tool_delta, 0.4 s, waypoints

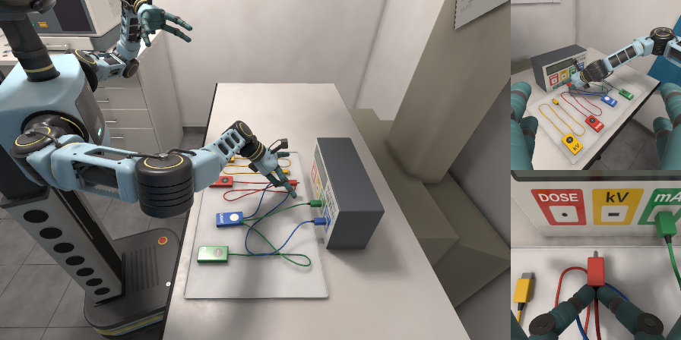R 108 577 595, 70 72 1, 2 0 -100, 112, tips 19 -92 115, 19 92 115, -19 8 131, -19 -8 131. L -259 239 862, 62 29 -73, -73 -10 -67, 112, tips 19 66 131, 19 -66 131, -19 -66 131, -19 66 131. Base. Camera 1457, 1 67 74, 100 -1 0

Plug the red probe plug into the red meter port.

R526460522500500500500t500500500i500500500m500487494r500513494 L500498500500500500500 B500500500
